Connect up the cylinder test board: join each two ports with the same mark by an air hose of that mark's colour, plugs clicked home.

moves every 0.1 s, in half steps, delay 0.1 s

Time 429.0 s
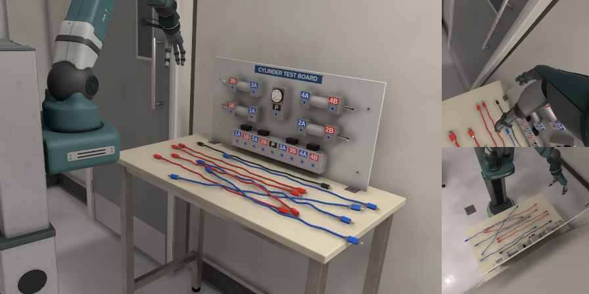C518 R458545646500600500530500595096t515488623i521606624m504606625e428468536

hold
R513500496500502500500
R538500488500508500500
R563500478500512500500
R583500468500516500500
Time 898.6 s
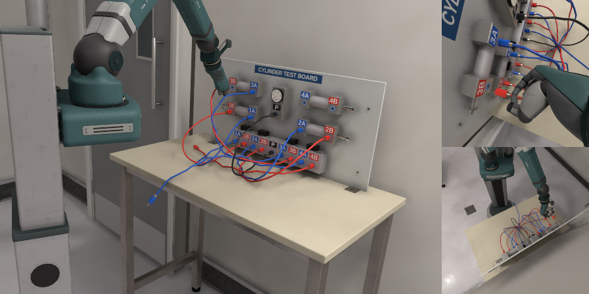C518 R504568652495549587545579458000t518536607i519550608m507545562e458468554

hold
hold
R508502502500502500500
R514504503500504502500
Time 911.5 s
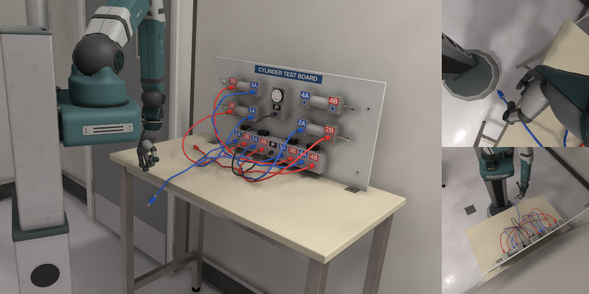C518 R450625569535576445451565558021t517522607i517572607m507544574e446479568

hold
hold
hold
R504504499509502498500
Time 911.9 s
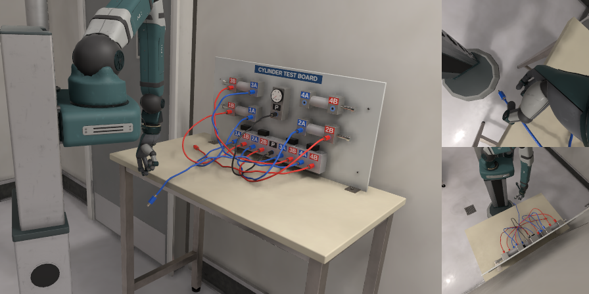C518 R450627568535576445450565557021t517522607i517572607m507544574e446482570

R505512495517502496500
R506518491526502494500
R509520490531500491500
R511522490535500490500
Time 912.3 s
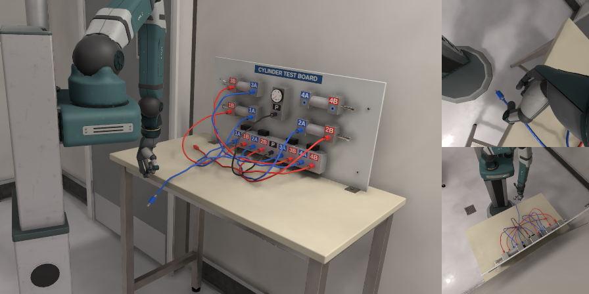C518 R451630567537582456453558566021t517522607i517572607m507544574e447482570

R509524490538502489500
R509524490538502489500
R508522492536502489500
R508518494529500491500
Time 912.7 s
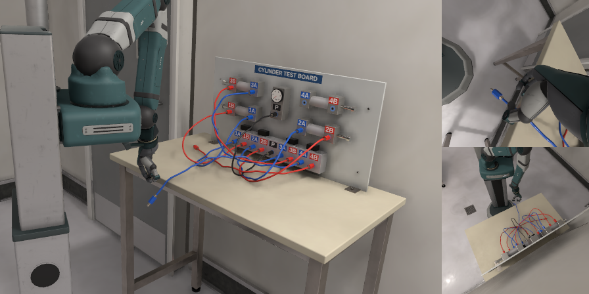C518 R453635566543587478457542580021t517522607i517572607m507544574e450489573

R506514493522500493500
R503508495514500495500
hold
R502500500
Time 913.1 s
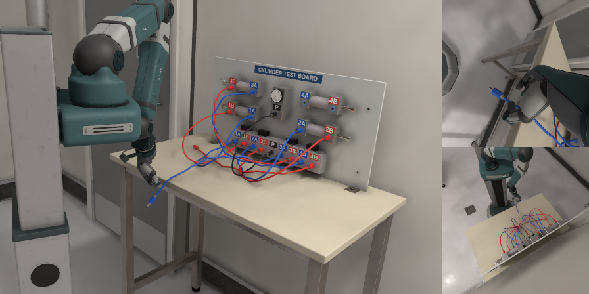C518 R454638566547588489459532585021t517522607i517572607m507544574e453497576

hold
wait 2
R504508499500502500500t500505500i500495501
R509516498500504500500
R511520497500504500500
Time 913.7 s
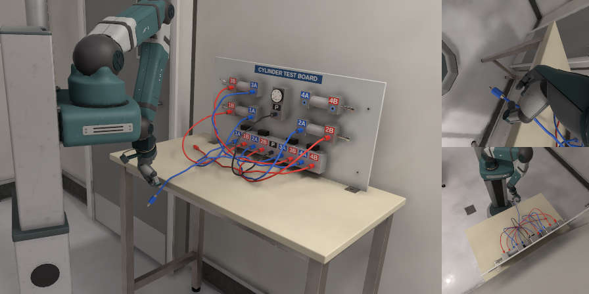C518 R455639566547588489460532586018t517524607i517569608m507544574e453498576

R511520497500504500500
R509518496500504500500t500502499i500499499
R509516498500504500500t500498499i501497498
R507512498t500502498i501493497m500500498
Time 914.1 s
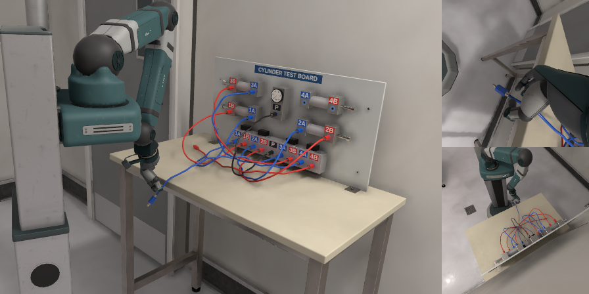C518 R457643565546588488462532587013t517527606i517567608m507544574e456503577

R504508499500502500500t500499500i500498500m499500500
Rt500505499i500497499m500500498
Rt500500501i499504501m500500501
hold
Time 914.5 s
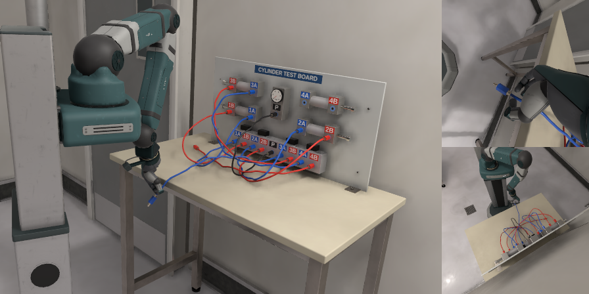C518 R458645565546588487463532587009t517529605i518562606m506544573e458505577

hold
R500500498t501504501i501496501
R500502498
hold
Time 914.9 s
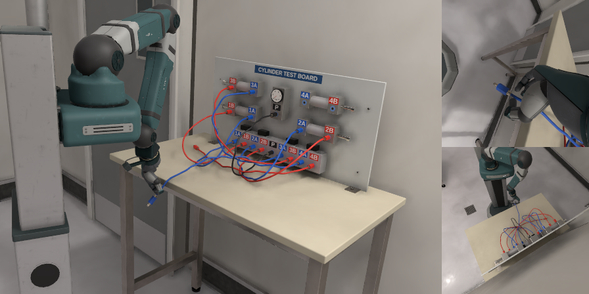C518 R458645565546588487463532587009t517530607i518564608m506544574e458505577

Rt500503500i500495500
Ri500495500
R500498500t500498500i500495500
R496490501498498501500t500496500i501495500
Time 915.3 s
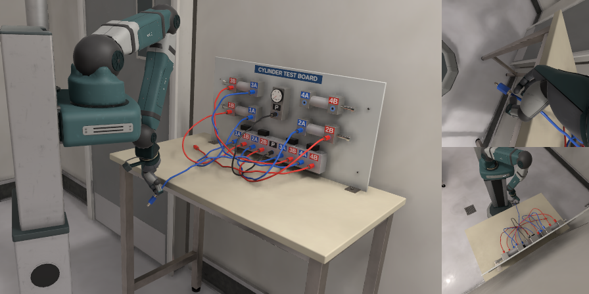C518 R458645565546588487463532587003t518533607i518559608m506544574e458505577

R491480504495496503500i501495500
R482466506493494502500i501495500
R478460507491492502500i500495499
R484472504493494502500t500503499i500498499
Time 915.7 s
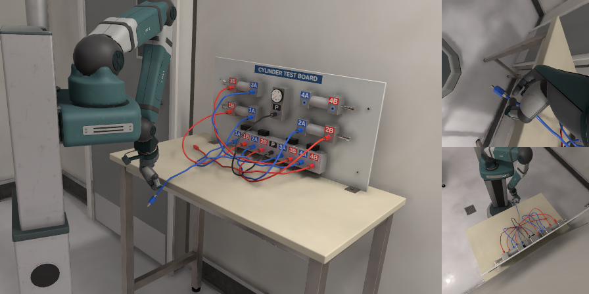C518 R456641565546588486461534585003t518530607i519553608m507544574e455499576

Rt501512495i502492494m500500498
R500498500t500505500i500501500m500500501
Rt500504501m500500501
Rt500503501
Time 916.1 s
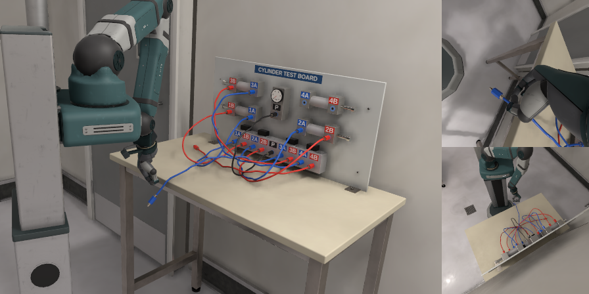C518 R454637566545588484458536583000t518536605i520549606m507544574e452494575

Rt500497500i499510501
Rt500492500i498514500
hold
hold
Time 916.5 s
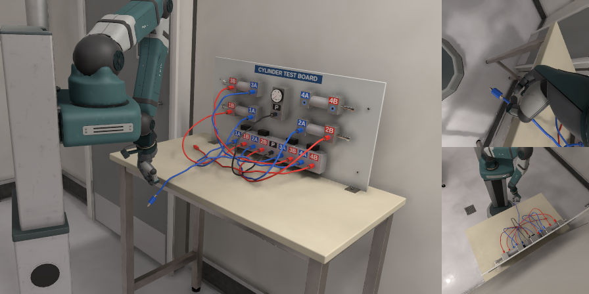C518 R454637566545588484458536583005t518532606i518561608m507544575e452494575

hold
hold
R500502500
R504510499502502499500
R511518497504504499500
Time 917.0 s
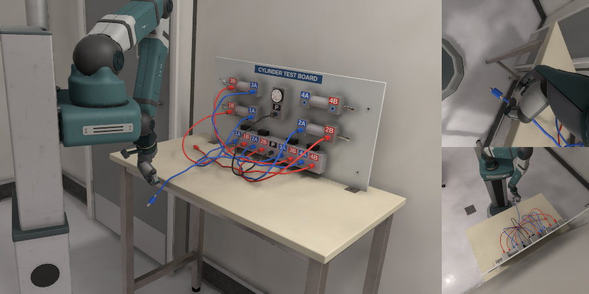C518 R454637566545588484458536583010t518529606i518565607m507544575e452494575

R514524495504504499500
R514526495505506497500
R512524495504506499500
R511520497504504499500
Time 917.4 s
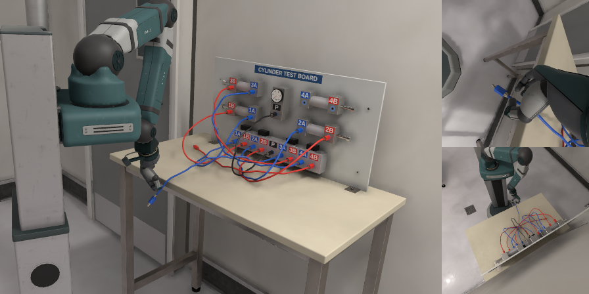C518 R457642565546588486462534586010t518529606i518565607m507544575e455501576

R509516498504502499500
R505510497502502499500
R502504499
hold
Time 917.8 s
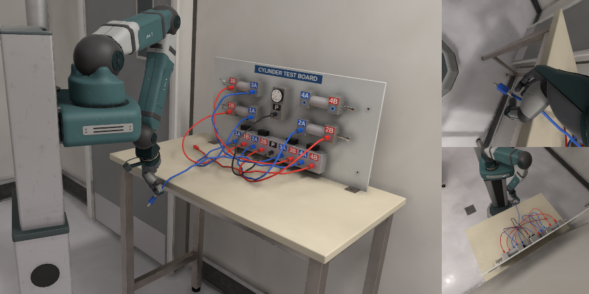C518 R458645565546588487464532588010t518529606i518565607m507544575e458506577

hold
hold
R500502498t500505500i501495500
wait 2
Ri500495500
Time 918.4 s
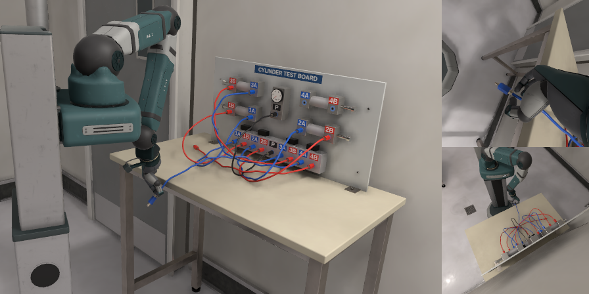C518 R458646564546588487464532588005t518532606i518562608m507544574e458506577

Rt500501500i500495500
Rt500497500
Rt500496500i501495500
Ri501495500
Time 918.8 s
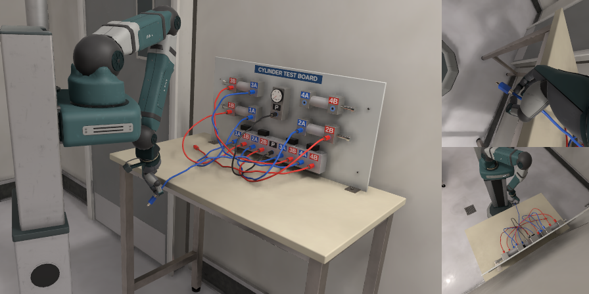C518 R458646564546588487464532588001t518534606i519556608m507544574e458506577

hold
Ri500495499
Ri500496499
Rt500505498i500496498m500500499
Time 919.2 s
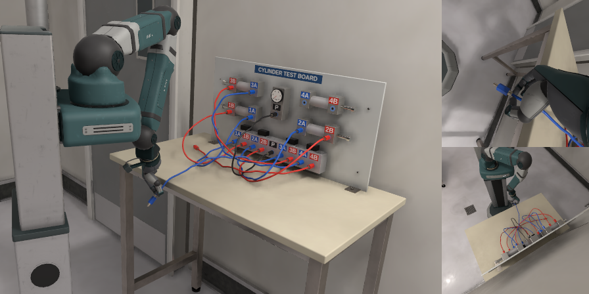C518 R458646564546588487464532588002t518530606i519551608m507544574e458506577

Rt502516493i503489492m500500497
Rt503524487i505482485
Rt503525485i505479482m500500497
Rt503524485m500500497
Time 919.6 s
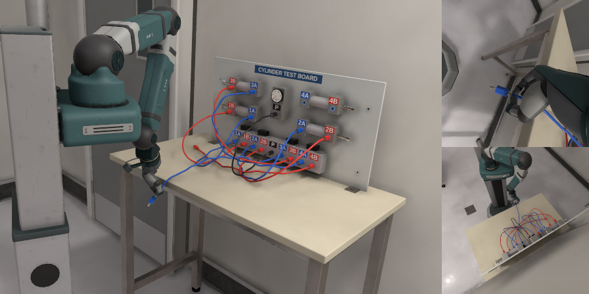C518 R458646564546588487464532588000t518534606i519550607m507544573e458506577

Rm500500497
Rm500500497
Rt502520488i504481485m500500497
Rt502516491i504484488m500500497
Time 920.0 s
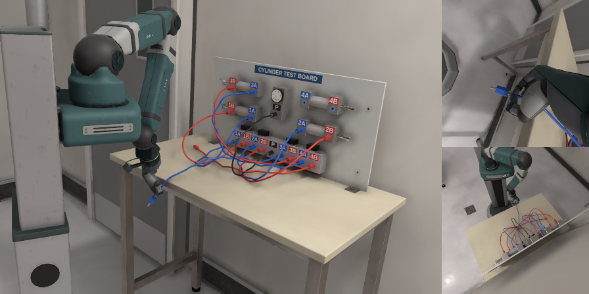C518 R458646564546588487464532588000t518535605i519550607m507545569e458506577

Rt501512494i503487491m500500497
Rt501511494i503488492m500500497
R498496501m500500497
R493486502498498501500m500500497
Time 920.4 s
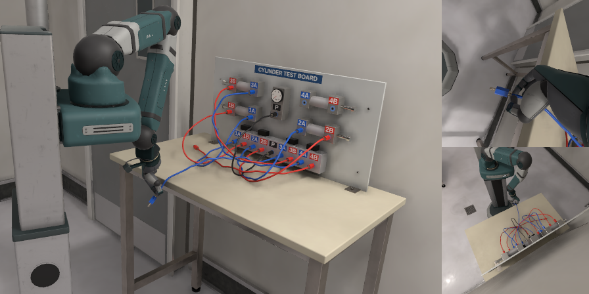C518 R458646564546588487464532588000t518535606i519551608m507545566e458506577

R486474505493494502500
R480460507491490502500
R480462505491492502500
hold
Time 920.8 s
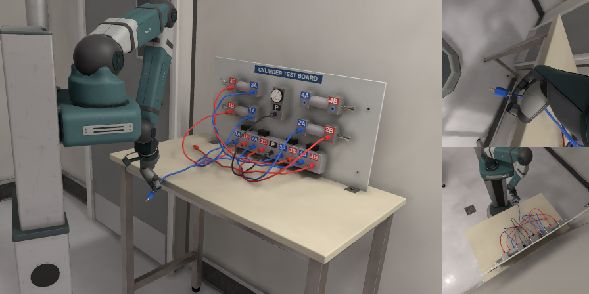C518 R456641565546588485460535585000t518535606i519551608m507545563e455499576

R498496501
R500500500500500500500
hold
hold
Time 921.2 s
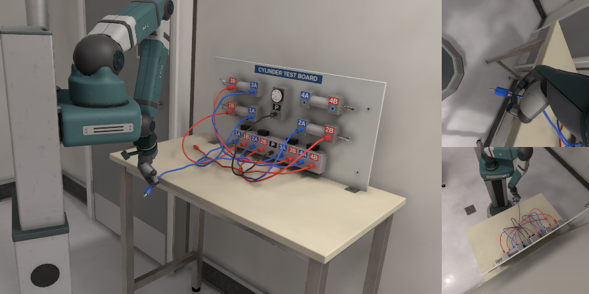C518 R454638566545588484459536583000t518535606i519551608m507545563e453495575

hold
R505482505495506503500
R507464512490514508500
R510448517487522511500
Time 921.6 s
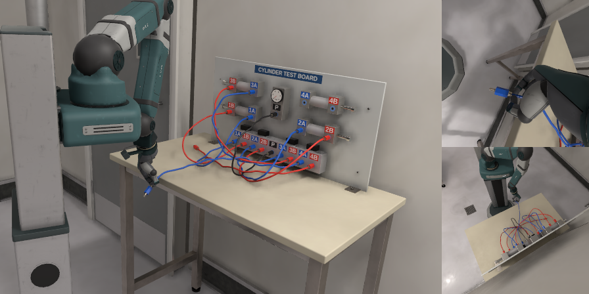C518 R454637566544588482459537584000t518535606i519551608m507545563e453494574

R514440518487526511500
R520438519489532512500
R524442520491534512500
R526446519491536510500
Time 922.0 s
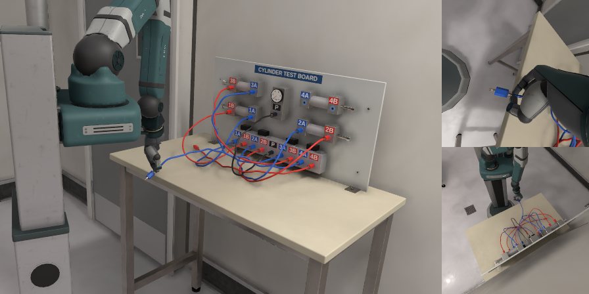C518 R456627569534589470470541586000t518535606i519551608m507545563e452478565

R527450517493536511500
R529452518496538509500
R530456518496538507500
R533458517498538508500
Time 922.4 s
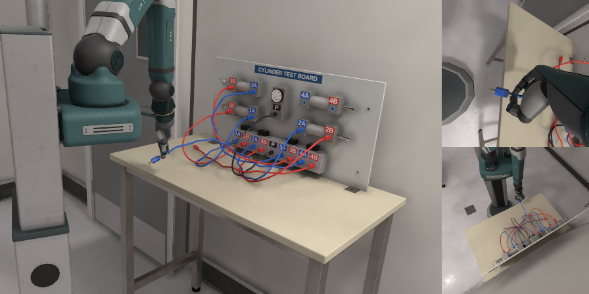C518 R461614573516589457493545589000t518535606i519551608m507545563e453468556

R533460517499538506500
R531462514499538506500
R531462514499538506500
R534462513500538506500
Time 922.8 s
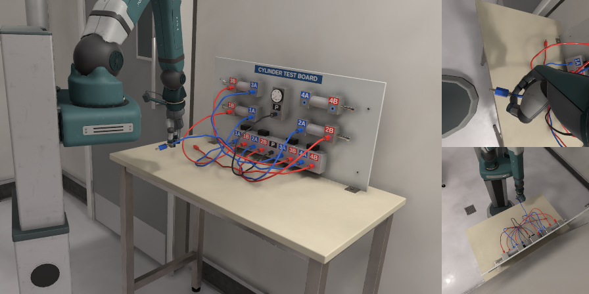C518 R466607576501589454512546588000t518535606i519551608m507545563e455462549

R534462511501538504500
R535462509501538504500
R535464509501538504500
R535464507501538504500
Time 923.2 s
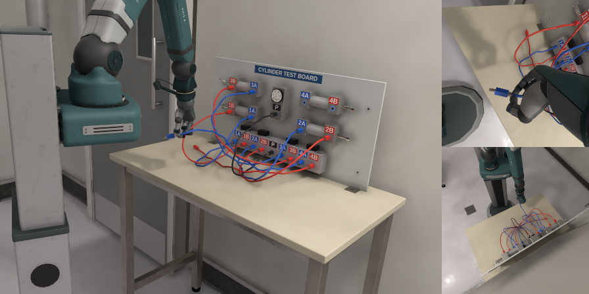C518 R473598579482588457537547580000t518535606i519551608m507545563e456459543

R538464505503538505500
R538464504503538503500
R537466501503538503500
R539466502503538503500
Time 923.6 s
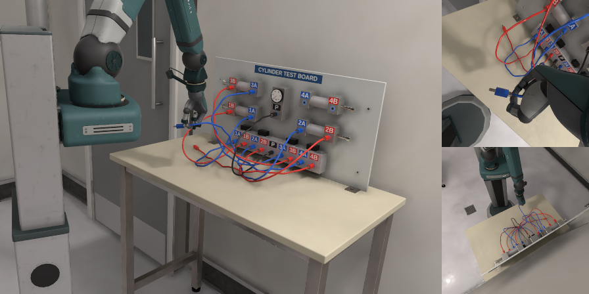C518 R480590581469588465557547568000t518535606i519551608m507545563e456456538

R539468500503538503500
R540468498506538501500
R540466498506536501500
R538466495506536501500
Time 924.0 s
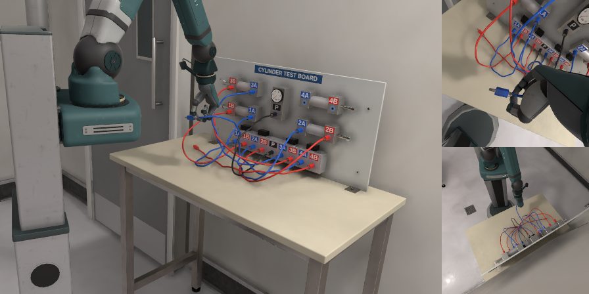C518 R488583581459589478573546551000t518535606i519551608m507545563e457453533

R540468496506538501500
R541470494505538503500
R542470496505538503500
R543470494506538501500
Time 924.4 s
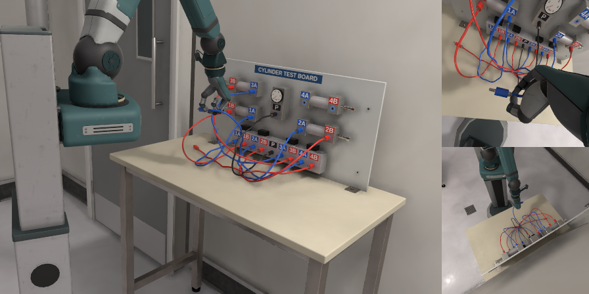C518 R496576581454588494583546531000t518535606i519551608m507545563e457452528

R543472492508538502500
R545474493508538502500
R548478491508536502500
R548480491508536500500
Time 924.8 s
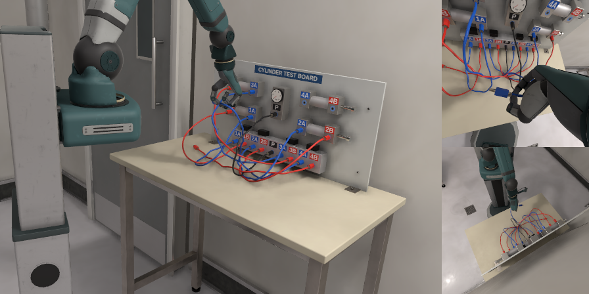C518 R505570581453588512588546509000t518535606i519551608m507545563e457451525

R550482490508538500500
R552484491508538500500
R554486489508536500500
R557488488508536500500
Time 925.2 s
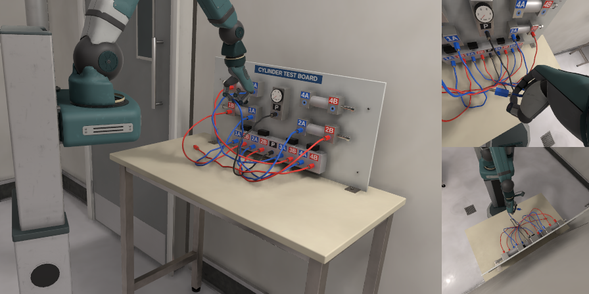C518 R513567580457586527588547490000t518535606i519551608m507545563e459451523

R555490487510538501500
R557492488510538501500
R559496488511536499500t502513493i503487491
R562498491511536499500t502515491i504485489
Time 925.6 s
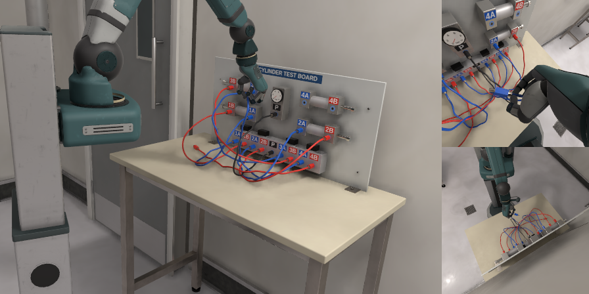C518 R527564579468583545581549468000t518535606i519551608m507545563e462452522

R561500495513536499500t502518490i504483487
R565504498513538499500t503520488i505481485
R567508505513536499500t503522486i505479483
R572520518515534500500t503524484i505478481
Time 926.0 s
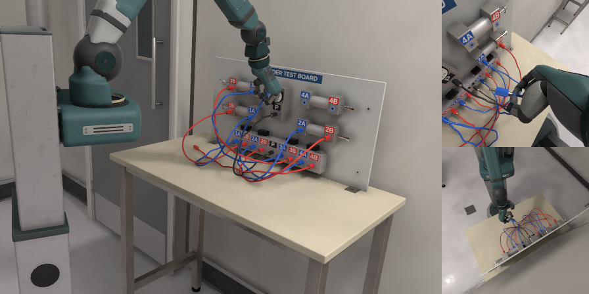C518 R540564579482579559571552452000t518535606i519550608m507545563e468454523

R577528532515532500500
R577526544513524499500
R572520549508516500500
R557510545i505478481
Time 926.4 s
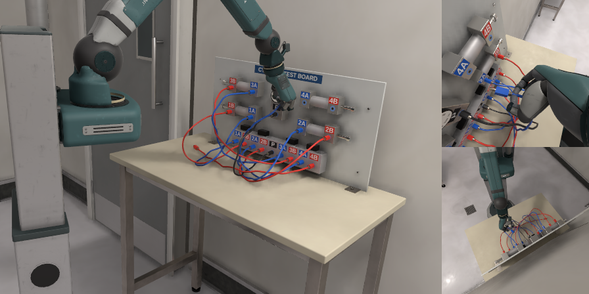C518 R556568586496573568559557442000t518535606i520550607m507545563e478463528

R540502537502500499500
R522500520
R507500506
Rt503522485i505479482
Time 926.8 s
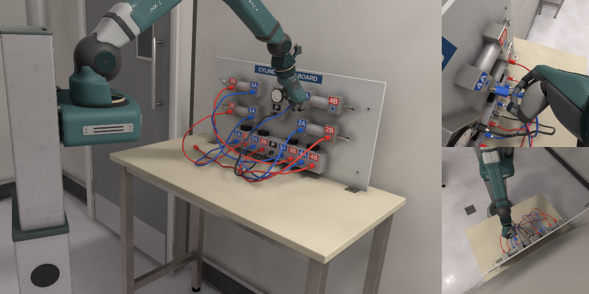C518 R565570594498572570557558442000t518536606i519550607m507545563e483470533

Rt502519489i504481486m500501499
Rt501515492i503485489m500501498
Rt501511494i503488492
Rt501512494
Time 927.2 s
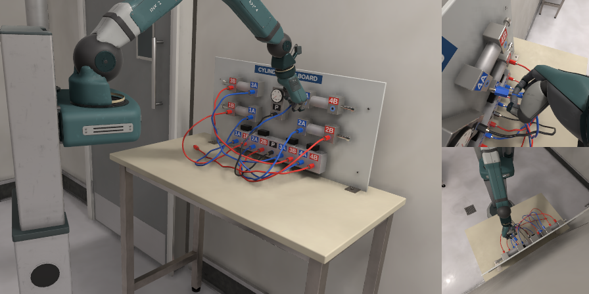C518 R565570594498572570557558442000t518535606i519550608m507545562e483470533

Ri503487492m500500501
R504500501500502500500
R508502500500502502500
R510504501500502502500
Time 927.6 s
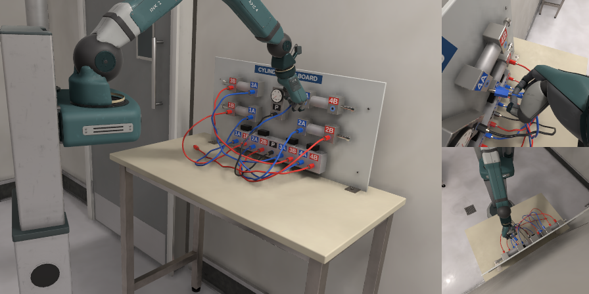C518 R566570594499572570557558442000t518535606i519550608m507546562e484470533

R510504501500502502500
R508502500500502502500
R508502500500502502500
hold
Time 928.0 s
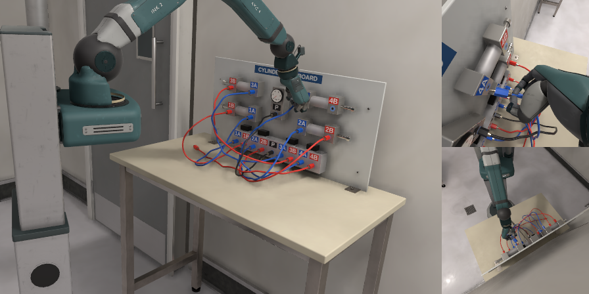C518 R568570594499572570555559441000t518535606i519550608m507546562e485472533

hold
hold
R499498498496504509500
R496498499491506518500
